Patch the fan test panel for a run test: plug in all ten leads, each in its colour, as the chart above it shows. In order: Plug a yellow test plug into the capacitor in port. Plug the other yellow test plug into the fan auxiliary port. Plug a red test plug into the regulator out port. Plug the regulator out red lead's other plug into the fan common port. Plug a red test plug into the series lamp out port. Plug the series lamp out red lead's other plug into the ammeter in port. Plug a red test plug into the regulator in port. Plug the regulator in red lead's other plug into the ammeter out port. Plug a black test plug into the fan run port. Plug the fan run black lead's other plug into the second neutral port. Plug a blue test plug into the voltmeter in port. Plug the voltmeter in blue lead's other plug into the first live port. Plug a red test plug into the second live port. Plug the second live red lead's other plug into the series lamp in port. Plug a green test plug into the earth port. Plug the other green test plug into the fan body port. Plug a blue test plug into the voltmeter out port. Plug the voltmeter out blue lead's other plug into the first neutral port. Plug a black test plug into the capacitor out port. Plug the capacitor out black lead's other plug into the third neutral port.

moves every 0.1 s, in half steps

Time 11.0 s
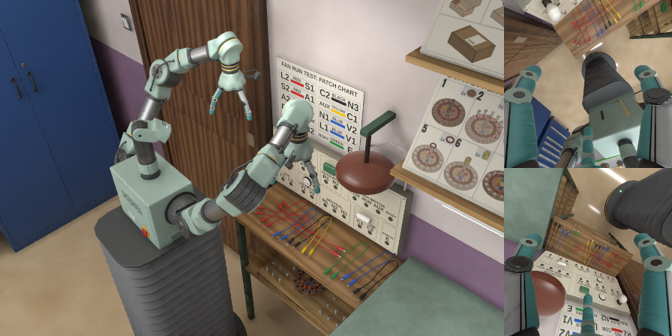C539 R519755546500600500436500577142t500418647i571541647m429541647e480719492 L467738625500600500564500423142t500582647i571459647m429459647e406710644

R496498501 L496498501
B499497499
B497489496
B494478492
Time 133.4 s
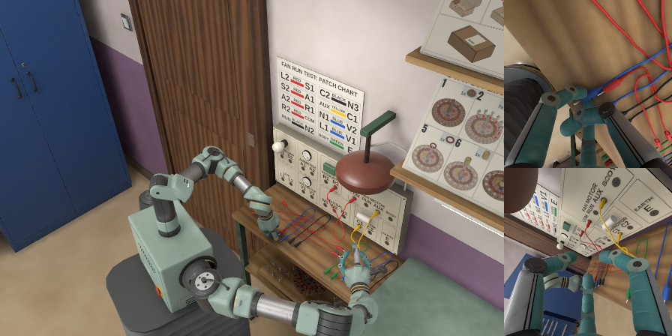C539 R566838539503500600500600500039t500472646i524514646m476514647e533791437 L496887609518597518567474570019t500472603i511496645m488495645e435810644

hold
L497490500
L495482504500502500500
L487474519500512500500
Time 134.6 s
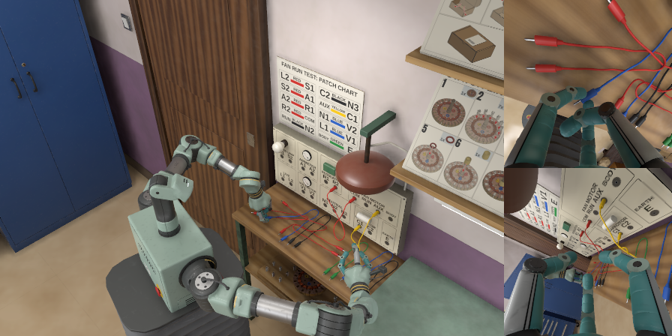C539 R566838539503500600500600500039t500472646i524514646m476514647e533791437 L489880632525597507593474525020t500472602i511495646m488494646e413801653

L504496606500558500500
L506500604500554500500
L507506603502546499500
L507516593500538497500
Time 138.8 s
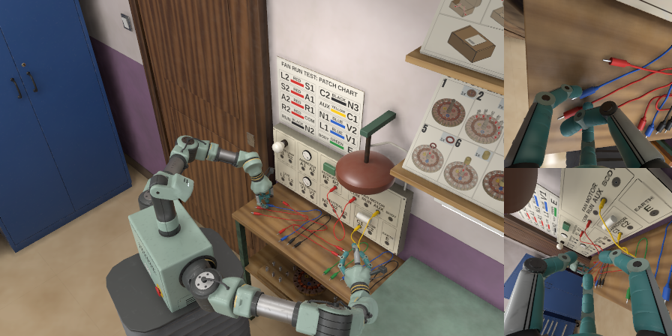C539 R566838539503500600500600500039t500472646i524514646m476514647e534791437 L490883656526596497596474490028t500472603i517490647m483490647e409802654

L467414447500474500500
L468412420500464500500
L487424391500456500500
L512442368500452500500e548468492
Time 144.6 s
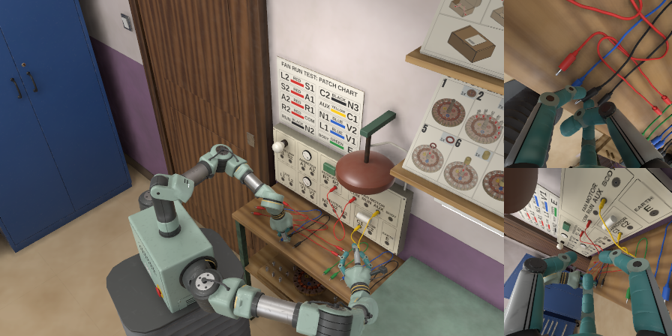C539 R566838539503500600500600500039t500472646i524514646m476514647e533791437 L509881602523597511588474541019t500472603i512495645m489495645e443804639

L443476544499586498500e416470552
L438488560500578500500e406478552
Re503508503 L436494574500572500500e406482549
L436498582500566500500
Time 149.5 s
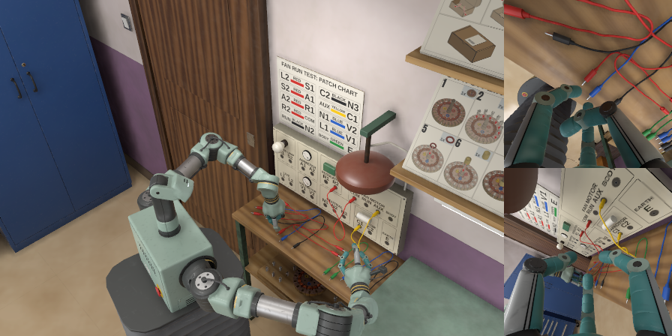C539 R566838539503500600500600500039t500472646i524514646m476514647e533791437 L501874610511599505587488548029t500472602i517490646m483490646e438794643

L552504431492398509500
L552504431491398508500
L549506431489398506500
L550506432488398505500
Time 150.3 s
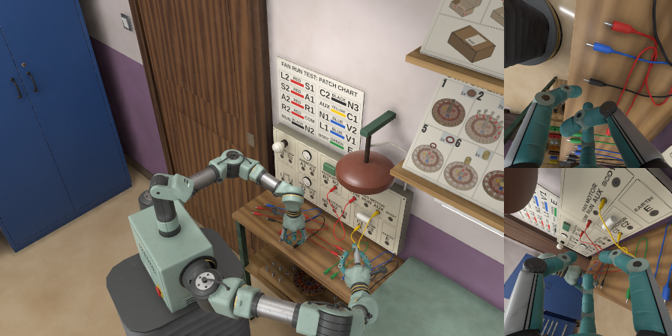C539 R566838539503500600500600500039t500472646i524514646m476514647e533791437 L517876590500600499502501600029t500472602i517490646m483490646e458804627

L549504434486402496500
L544504437489408496500
L536504449489422496500
L526502460493440498500
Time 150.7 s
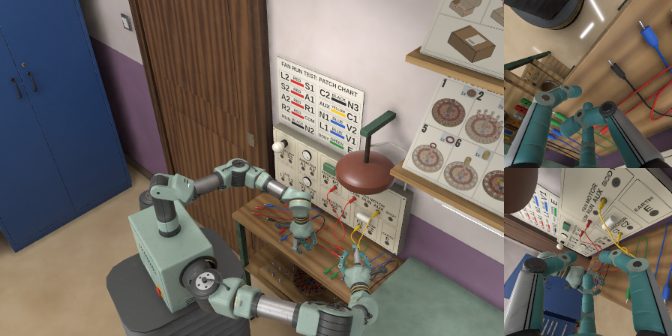C539 R566838539503500600500600500039t500472646i524514646m476514647e533791437 L525877580503600494455507589029t500472602i517490646m483490646e463810620

L515500477495462497500
hold
hold
hold
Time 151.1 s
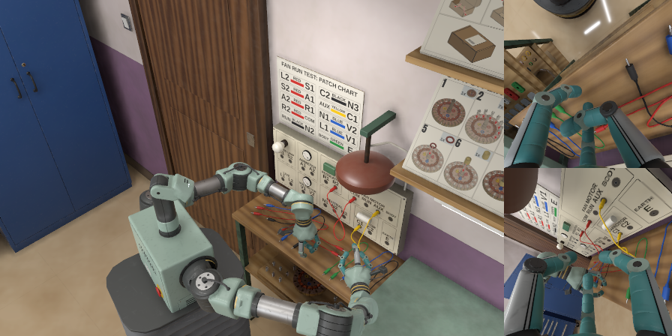C539 R566838539503500600500600500039t500472646i524514646m476514647e533791437 L527877577505600493441509581029t500472602i517490646m483490646e464812618

L497498500500500500500
hold
hold
B500499500
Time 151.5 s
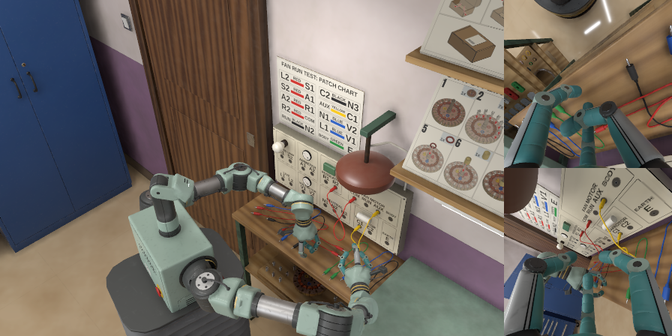C539 R566838539503500600500600500039t500472646i524514646m476514647e533791437 L527877577505600493441509580029t500472602i517490646m483490646e464812618

B502491500
B505478499
B507465498
B508460497
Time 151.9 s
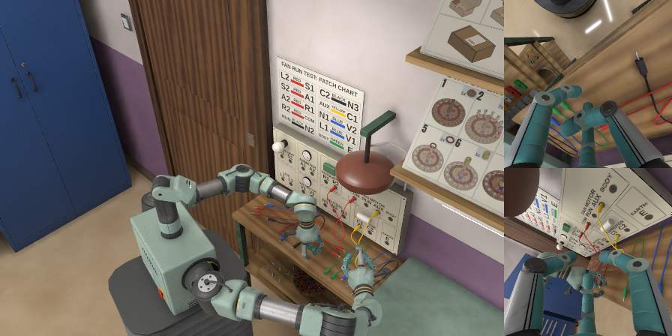C539 R570837534503500600501600500039t500472646i524514646m476514647e538791431 L531877573506600492442510581029t500472602i517490646m483490646e470812612

B507465498
B504479499
hold
hold
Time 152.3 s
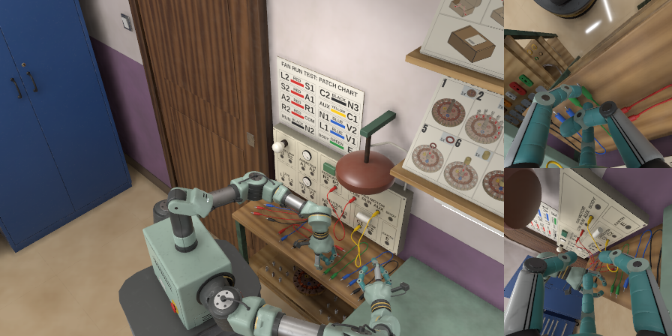C539 R580839523503499600500600501039t500472646i524514646m476514647e545791423 L541878562504600494442508581029t500472602i517490646m483490646e476812606

hold
hold
hold
hold
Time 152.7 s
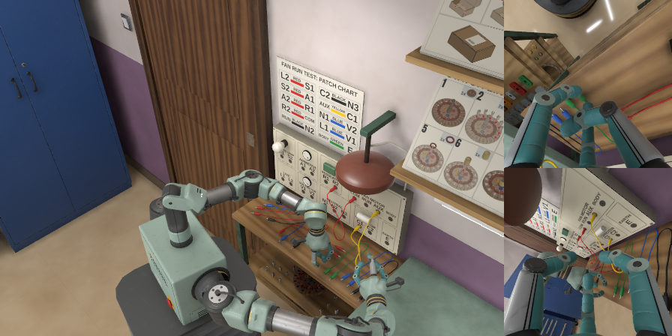C539 R577838526503500600501600500039t500472646i524514646m476514647e544791424 L539877564505600493442509581029t500472602i517490646m483490646e476812605

hold
hold
hold
hold
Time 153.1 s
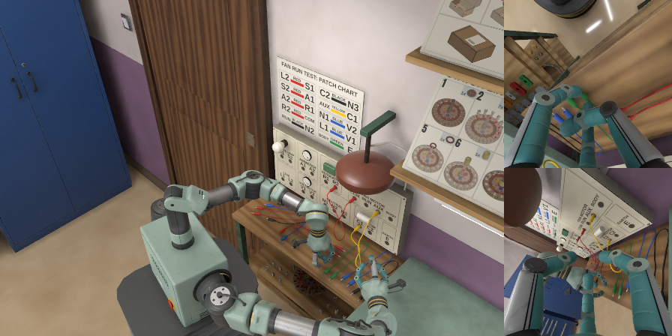C539 R578838525503500600501600500039t500472646i524514646m476514647e545791423 L539877564505600493442509581029t500472602i517490646m483490646e476812605

hold
hold
hold
L504498507500498500500
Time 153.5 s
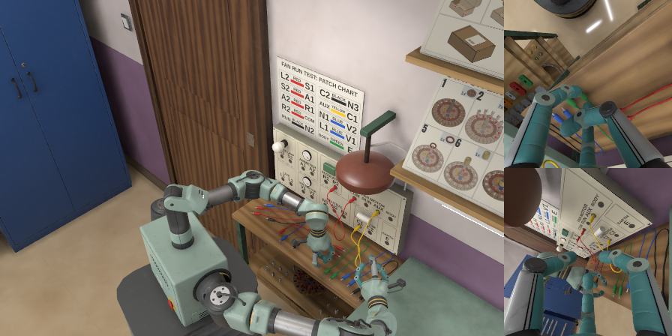C539 R578838525503500600500600500039t500472646i524514646m476514647e545791423 L539877564505600493442509581029t500472602i517490646m483490646e476812605

L511496517500494500500
L528496531500490500500
L543496542500486500500
L556496552500482500500
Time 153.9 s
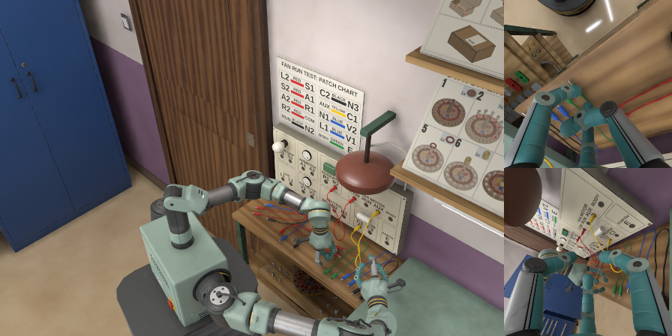C539 R578838525503500600500600500039t500472646i524514646m476514647e545791423 L542877567505600493439509579029t500472602i517490646m483490646e477812604

L561496558500478500500
L562496563502478499500
L560496560500478497500
L549496550500482497500
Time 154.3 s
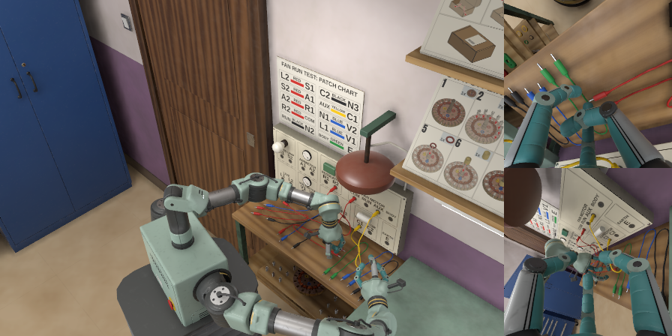C539 R578838525503500600500600500039t500472646i524514646m476514647e545791423 L552877576505600494431508572029t500472602i517490646m483490646e481811599

L536496537500486497500
L520498525
hold
L501498504500498500500
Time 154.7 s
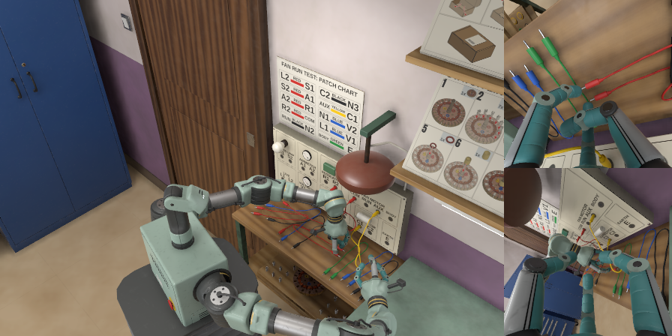C539 R578838525503500600500600500039t500472646i524514646m476514647e545791423 L557878581507600494427509567029t500472602i517490646m483490646e483810595

hold
hold
hold
L496496501
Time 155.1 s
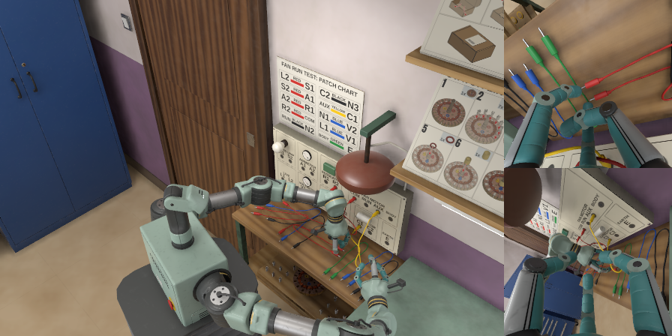C539 R578838525503500600500600500039t500472646i524514646m476514647e545791423 L557878581506600494426509567029t500472602i517490646m483490646e484810594

hold
L496498501
L493504504
L488512507
L483526511502502499500
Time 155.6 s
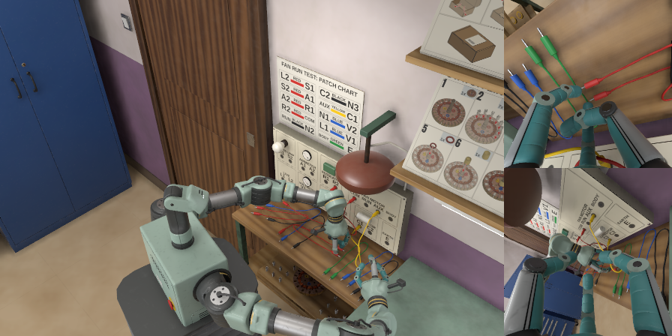C539 R578838525503500600500600500039t500472646i524514646m476514647e545791423 L557878581506600494426509567029t500472602i517490646m483490646e483811595

L480538517502504499500
L480542517
L482542515
L486532509
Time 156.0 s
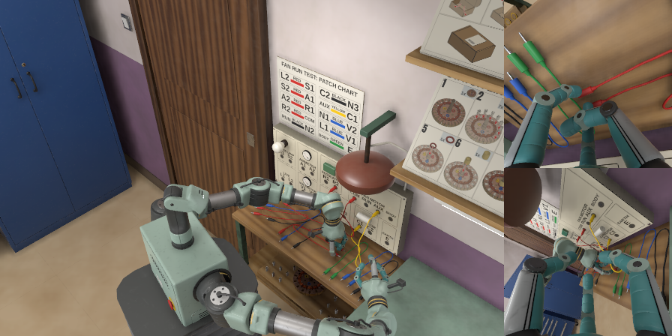C539 R578838525503500600500600500039t500472646i524514646m476514647e545791423 L555884583507600494427509568029t500472602i517490646m483490646e481814597

L491522505
hold
hold
hold
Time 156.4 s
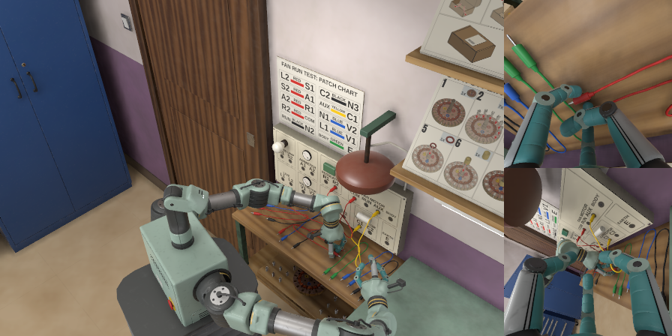C539 R578838525503500600500600500039t500472646i524514646m476514647e545791423 L554887584507600494428509568029t500472602i517490646m483490646e481816597

Li499500501
hold
L496502501i499501501
L496502501i500500501m508505500
Li495503500m516509492
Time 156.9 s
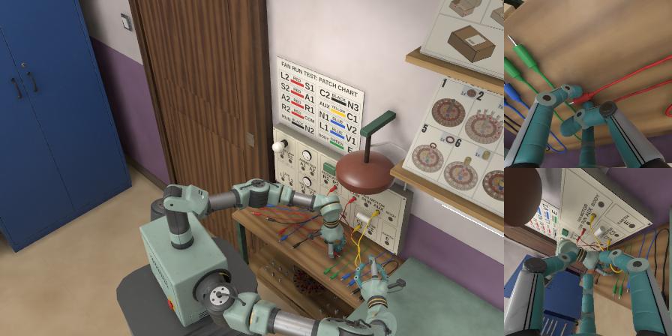C539 R578838525503500600500600500039t500472646i524514646m476514647e545791423 L554887584507600494428509568025t500472602i516491647m487493647e481816597

Li483510490m516509491
Lm516509489
Lm517507488
Li488504493m518503488
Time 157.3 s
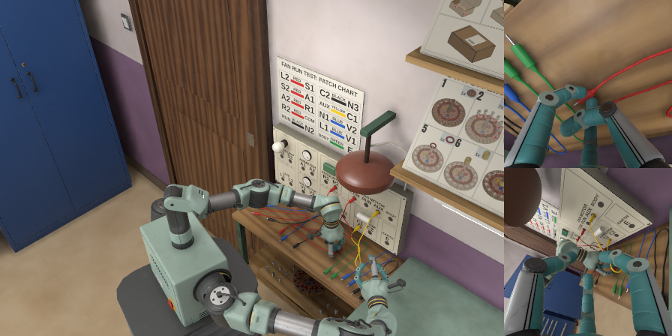C539 R578838525503500600500600500039t500472646i524514646m476514647e545791423 L554887584507600494428509568017t500472602i513497644m492503641e481816597

Li488503494m517500490
Lt500500498i487502494
hold
hold
hold
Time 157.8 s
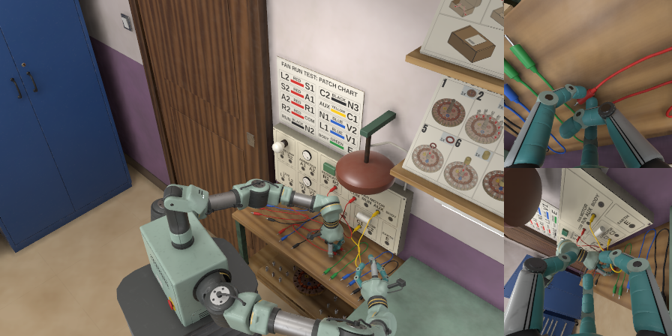C539 R578838525503500600500600500039t500472646i524514646m476514647e545791423 L554887584507600495428509568017t500472600i513496644m493502641e481816597

L494488499
L489478493500502500500
L469464479500508500500
L446454459500518500500
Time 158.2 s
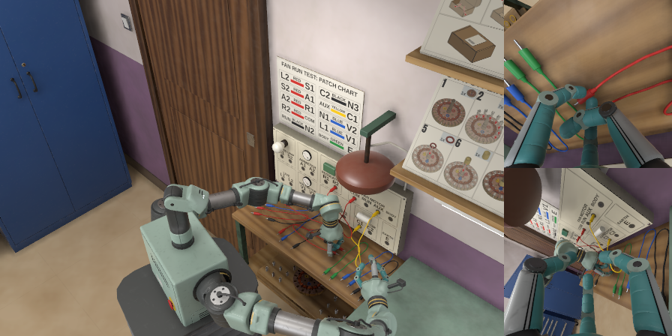C539 R578838525503500600500600500039t500472646i524514646m476514647e545791423 L553885582506600495429508570017t500472600i513496644m493503641e480815599

L412452443500532500500
L387452435500546500500
L366460442498562501500
L354466455498574501500
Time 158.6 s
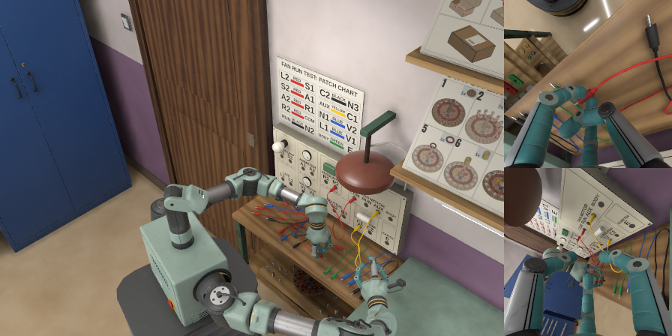C539 R578838525503500600500600500039t500472646i524514646m476514647e545791423 L537878573506600493447509584017t500472600i513496644m493503641e473812609

L352478475500586503500
L357486494500594503500
L364494509500600503500
L370498519500602503500
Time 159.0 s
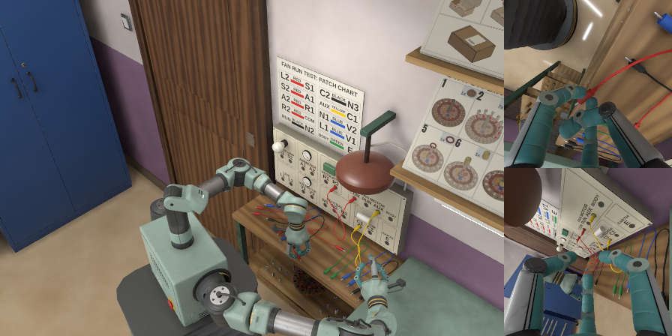C539 R578838525503500600500600500039t500472646i524514646m476514647e545791423 L517876572502600492491508599017t500472600i513496644m493503641e463808620

L375500525500604503500
L381502531500602503500
L390500537500602503500
L398498543498602501500
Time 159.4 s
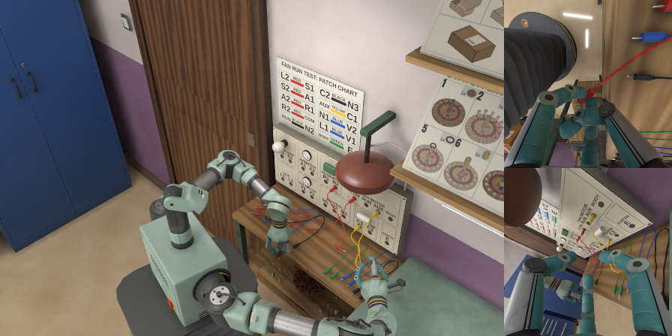C539 R578838525503500600500600500039t500472646i524514646m476514647e545791423 L499877576497600493542508590017t500472600i513496644m493503641e453804628

L405496548500604500500
L410494551500604500500
L417488556501604502500
L427480563501602502500
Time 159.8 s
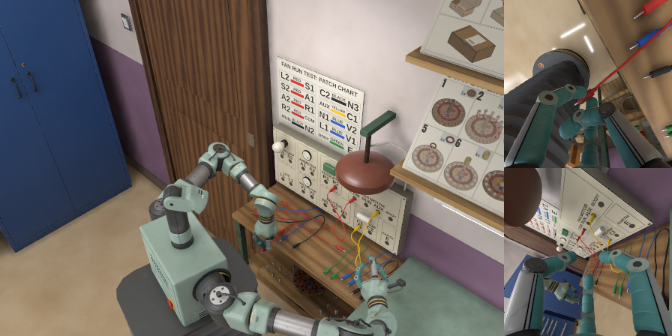C539 R578838525503500600500600500039t500472646i524514646m476514647e545791423 L486876584494600495582508557017t500472600i513496644m493503641e443799634

L438470567501602502500
L445464572501602502500
L452460574501604502500
L453458578501604502500
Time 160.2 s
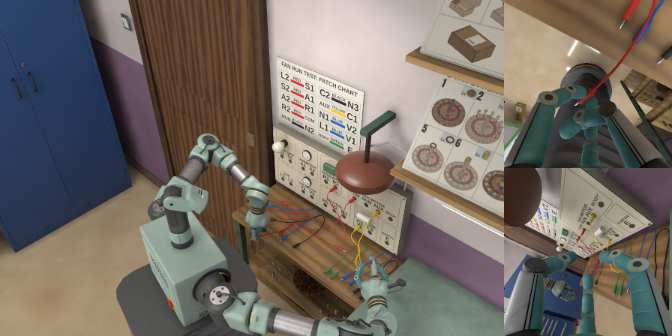C539 R578838525503500600500600500039t500472646i524514646m476514647e545791423 L478871595492600500599508508017t500472600i513496644m493503641e434791638

L457458585501604502500
L460460596500602503500
L465464605501602502500
L467472613501598502500e421462508
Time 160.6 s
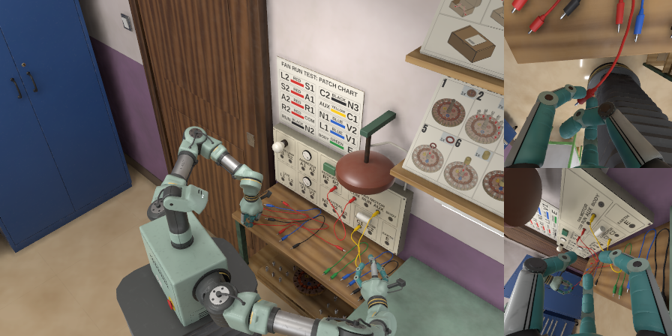C539 R578838525503500600500600500039t500472646i524514646m476514647e545791423 L473866609493600504590508457017t500472600i513496644m493503641e422783640

L471496618500584500500
L474524623500564500500e434518511
L480556626500544500500
L483578623501530502500
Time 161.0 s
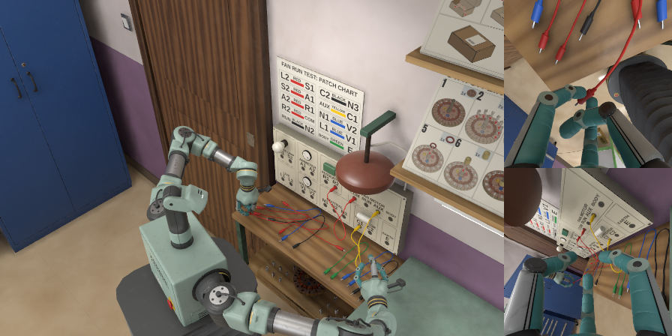C539 R578838525503500600500600500039t500472646i524514646m476514647e545791423 L469869627495600506571508430017t500472600i513496644m493503641e410783642

L488594614
L491596596
L495582566502502499500
L495560538
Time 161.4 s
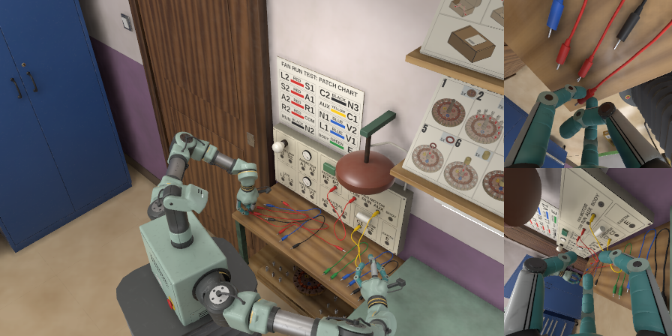C539 R578838526503500600500600500039t500472646i524514646m476514647e545791424 L468883641494600506567508426017t500472600i513496644m493503641e409790643

L498536517
hold
hold
hold
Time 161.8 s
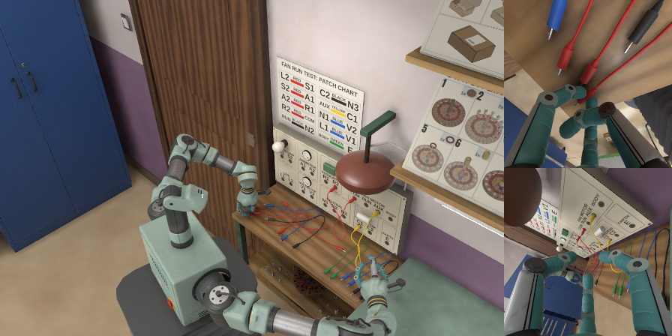C539 R578838526503500600501600500039t500472646i524514646m476514647e545791423 L468887642495600506567508427017t500472600i513496644m493503641e410793643

L499498498
hold
hold
hold
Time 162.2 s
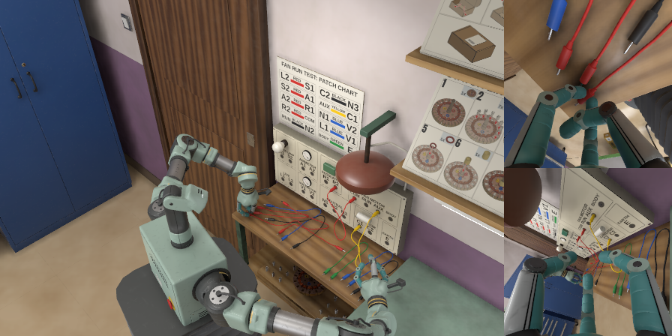C539 R578838526503500600500600500039t500472646i524514646m476514647e545791423 L468887642495600506567508427017t500472600i513496644m493503641e410793643

hold
hold
Li508495499m491495501
Lt500500499m492495499
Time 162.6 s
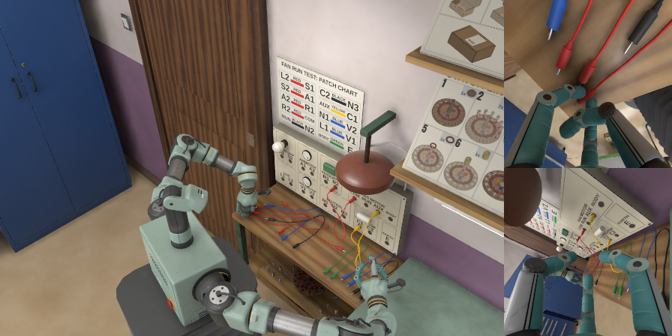C539 R578838526503500600500600500039t500472646i524514646m476514647e545791423 L468887642495600506567508427020t500472600i515494643m490501641e410793643

Li508496498m492496499
Lt500500501i506497500m489494502
Lt500500501i501500501m493496503
Lt500500502i499501502m496498503
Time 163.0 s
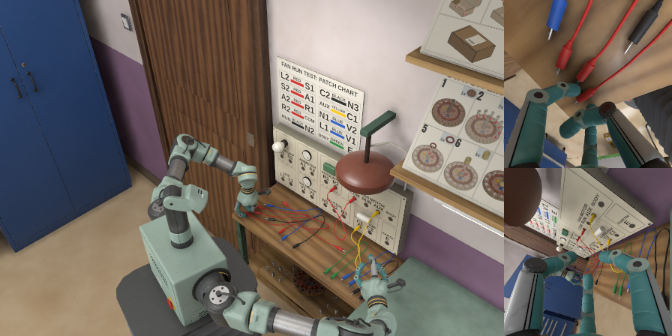C539 R578838526503500600500600500039t500472646i524514646m476514647e545791424 L468887642495600506567508427032t500472601i521491643m480495642e410793643

Li498501501
Li498501500
Lt500500501i498501500
Li499501500
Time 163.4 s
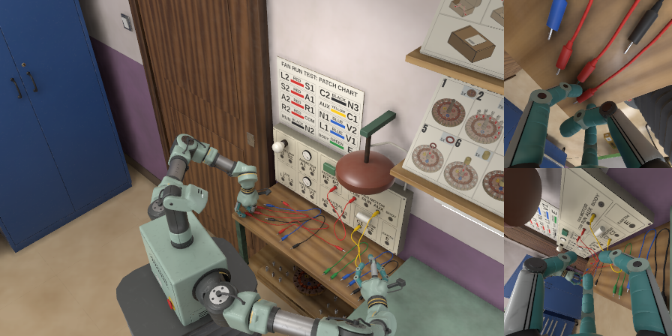C539 R578838526503500600500600500039t500472646i524514646m476514647e545791424 L468887642495600506567508427030t500472602i519493643m479495644e410793643

hold
Li501500500
hold
hold
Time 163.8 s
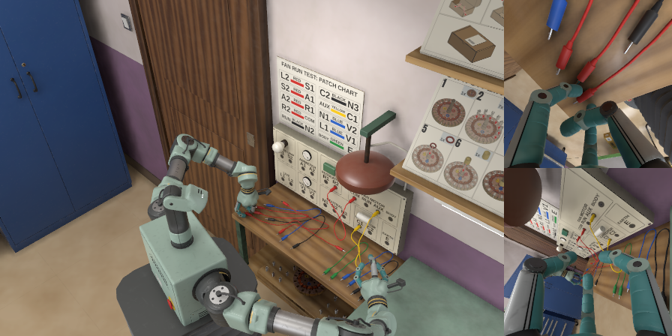C539 R578838526503500600500600500039t500472646i524514646m476514647e545791424 L468887642495600506567508427030t500472603i519493643m479495644e410793643

hold
hold
L497488500500498500500
L496474498500496500500
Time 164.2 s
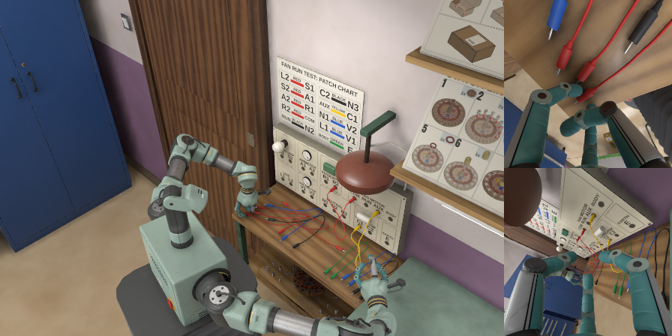C539 R578838526503500600500600500039t500472646i524514646m476514647e545791423 L468886642495600506568508427031t500472603i519493643m479495644e410793643

L494446492497484497500
L493420482495468494500i499499502m502498502
L502406459493446488500i498498502m503497502
L519406435490426485500i498498502m503497502
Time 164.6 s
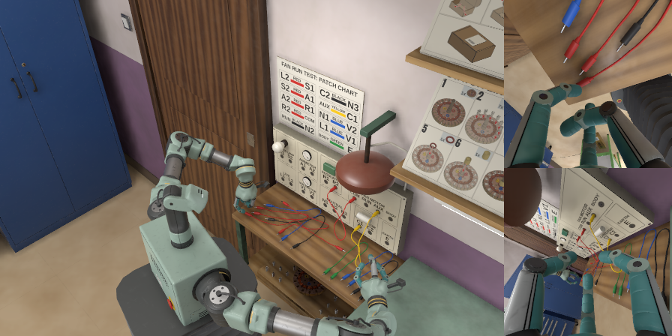C539 R578838526503500600501600500039t500472646i524514646m476514647e545791423 L468876639497600504579504439030t500472603i518491645m481492645e405790643

L547426406490412482500i498499501m502498501
L573446385492404481500
L596464368493402479500i499500501m501499501e584500495
L604476359494400477500e608504489
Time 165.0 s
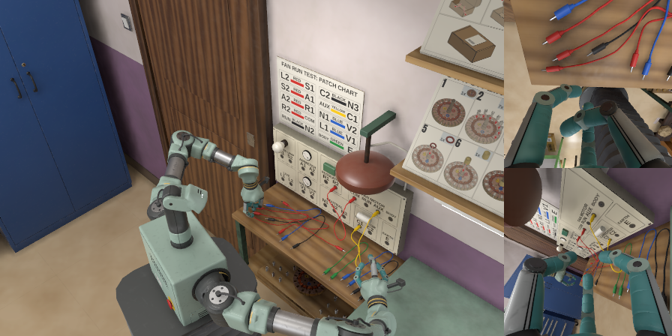C539 R578838526503500600500600500039t500472646i524514646m476514647e545791424 L479868623506600501598494482029t500472603i517490647m483491647e409788643

L606484358498400476500e625510482
L601494365500400474500
L588518390502402475500
L575542422504408476500
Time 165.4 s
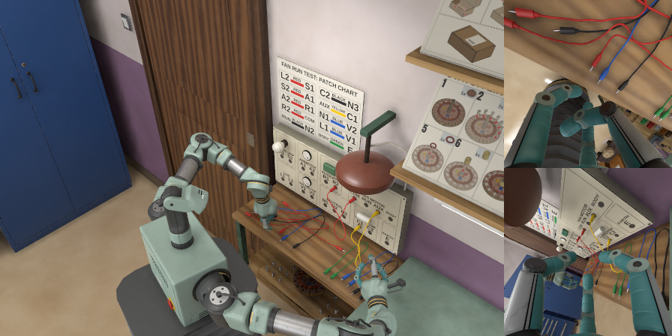C539 R578838525503500600500600500039t500472646i524514646m476514647e545791423 L494868604516598508593482531029t500472603i517490647m483490647e427790640

L554558455505422481500
L534560482503442485500
L517544496502462490500
hold
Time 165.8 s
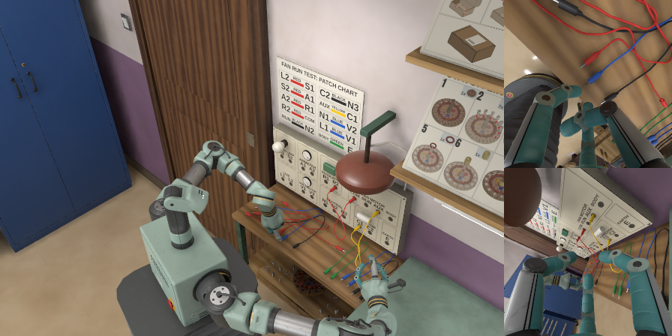C539 R578838525503500600500600500039t500472646i524514646m476514647e545791423 L501876601520597515578475557029t500472603i517490647m483490647e437798637

L501510502
hold
hold
hold
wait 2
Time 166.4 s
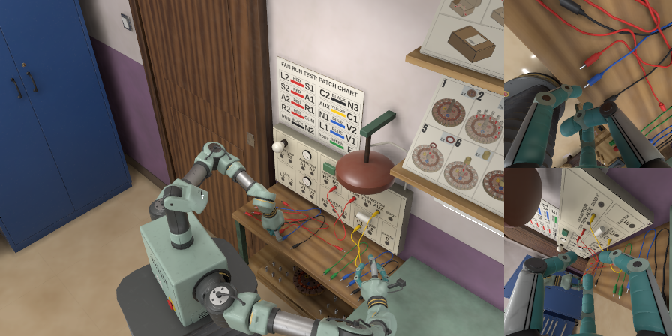C539 R578838525503500600500600500039t500472646i524514646m476514647e545791423 L501877601520597516576474559029t500472603i517490647m483490647e438800636

L501504504500498500500
L508512509500496500500
L517526517502490499500
L524536522500488497500
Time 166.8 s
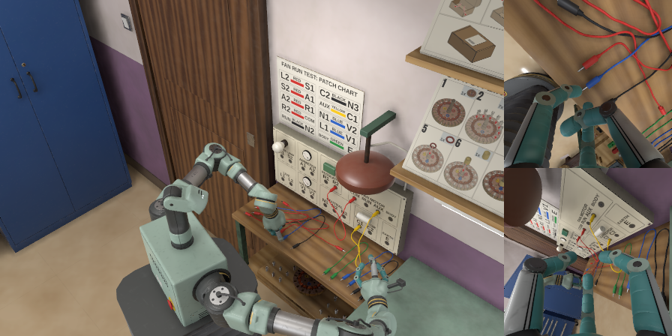C539 R578838525503500600500600500039t500472646i524514646m476514647e545791423 L502879603520597517575474561029t500472603i517490647m483490647e439801636

L524542522500488497500
L518540519499490498500
L513532513
L506522508
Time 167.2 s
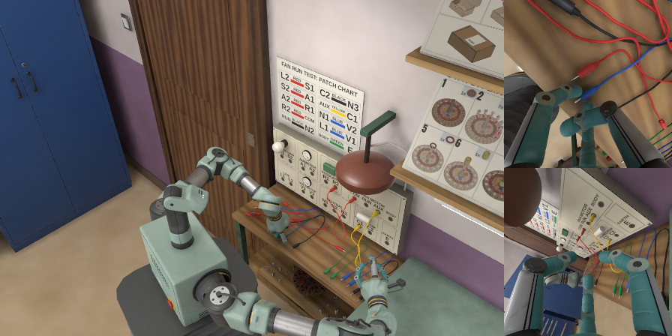C539 R578838525503500600500600500039t500472646i524514646m476514647e545791423 L506885606519597517571474565029t500472603i517490647m483490647e440805635

L503512503
hold
L498504501
hold
Li499499500m500499500
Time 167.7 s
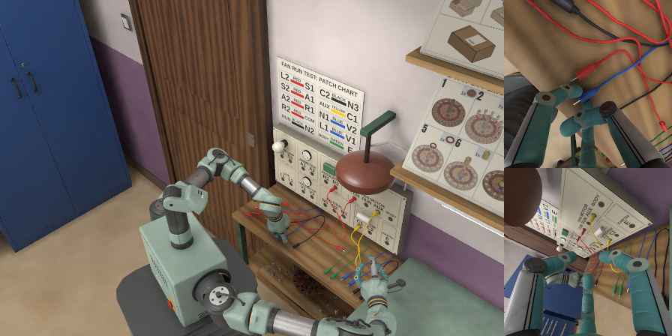C539 R578838525503500600500600500039t500472646i524514646m476514647e545791423 L506886606519597517571474565028t500472603i517491646m484491646e441806635

Li499498500m499499500
Li491503500m508504500
Li485508493m515509493
Li488507494m513507494
Li492502496m509502495
